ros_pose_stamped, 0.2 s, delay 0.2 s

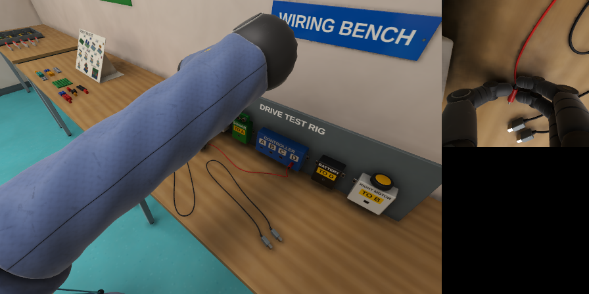R 840 -238 4, -1 0 -100, -100 4 1, 5, tips 0 -17 158, 15 10 161, -15 11 161. Base. Camera 178 -563 648, 70 25 -67, 33 -95 -1
pose: {position: {x: 0.8400, y: -0.2385, z: 0.0037}, orientation: {x: 0.691, y: -0.722, z: -0.004, w: 0.003}}
gripper: {position: 0.0051}
thumb: {thumb_x: 0.0000, thumb_y: -0.0169, thumb_z: 0.1585}
index: {index_x: 0.0152, index_y: 0.0103, index_z: 0.1605}
middle: {middle_x: -0.0152, middle_y: 0.0111, middle_z: 0.1605}
base: {forward: 0.0000, left: 0.0000, turn_left: 0.000}

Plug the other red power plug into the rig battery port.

pose: {position: {x: 0.8401, y: -0.2385, z: 0.0033}, orientation: {x: 0.691, y: -0.722, z: -0.004, w: 0.003}}
gripper: {position: 0.0000}
thumb: {thumb_x: 0.0000, thumb_y: 0.0045, thumb_z: 0.1450}
index: {index_x: 0.0152, index_y: -0.0060, index_z: 0.1501}
middle: {middle_x: -0.0152, middle_y: -0.0065, middle_z: 0.1502}
